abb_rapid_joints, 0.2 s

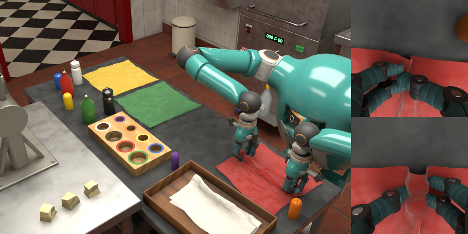R joints 123 59 -83 128 -81 81 97, 378 -82 17, -1 0 -100, -100 5 1, 17, tips 0 -8 145, 12 30 147, -12 22 147. L joints 124 69 -87 130 -81 78 84, 391 129 16, 1 -1 -100, 100 -5 1, 0, tips 0 -6 136, 12 -12 142, -12 -8 142. Torso joints 363. Base. Camera 1233 515 902, -55 -61 -57, -75 66 0
T_ROB_R: MoveAbsJ [123.0,59.5,-83.2,127.7,-80.6,80.7,96.8], vmax, fine, tool0;
T_ROB_R: g_MoveTo 17.4;
T_ROB_R: Set_thumb [0.0,-8.4,145.4];
T_ROB_R: Set_index [11.5,30.5,147.0];
T_ROB_R: Set_middle [-11.5,21.7,146.8];
T_ROB_L: MoveAbsJ [123.8,69.1,-87.1,130.2,-81.2,77.8,83.8], vmax, fine, tool0;
T_ROB_L: g_MoveTo 0.0;
T_ROB_L: Set_thumb [0.0,-6.1,136.3];
T_ROB_L: Set_index [11.5,-12.1,142.1];
T_ROB_L: Set_middle [-11.5,-8.3,142.1];
Set_torso [362.9];
Set_base [0.0,0.0,0.0];

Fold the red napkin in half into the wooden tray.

T_ROB_R: MoveAbsJ [122.8,59.4,-83.5,127.8,-81.2,80.6,97.0], vmax, fine, tool0;
T_ROB_R: g_MoveTo 12.1;
T_ROB_R: Set_thumb [0.0,-3.4,145.4];
T_ROB_R: Set_index [11.5,29.5,147.0];
T_ROB_R: Set_middle [-11.5,20.8,146.8];
T_ROB_L: MoveAbsJ [123.7,69.1,-87.2,130.1,-81.3,77.8,83.8], vmax, fine, tool0;
T_ROB_L: Set_thumb [0.0,-17.1,130.3];
T_ROB_L: Set_index [11.5,-0.1,138.1];
T_ROB_L: Set_middle [-11.5,4.7,137.1];
